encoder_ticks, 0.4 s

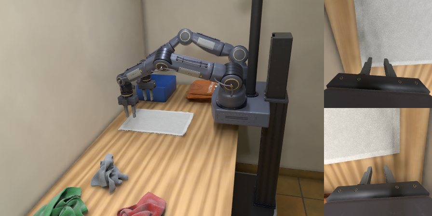R joints -11 73 -1 53 -20 63 -65, 615 -76 75, -7 0 -100, 100 -7 -7, 35. L joints 5 71 14 51 -37 67 -76, 631 183 74, -7 1 -100, -99 7 7, 35. Torso joints 575. Base. Camera -47 1573 809, 30 -86 -41, -95 -30 -5
1928,2880,2035,2652,1819,2762,1312,35,2109,2857,2203,2633,1632,2814,1178,35,575,0,0,2048

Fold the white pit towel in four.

1957,2940,2038,2532,1827,2817,1282,35,2082,2962,2209,2438,1639,2892,1123,35,575,0,0,2048
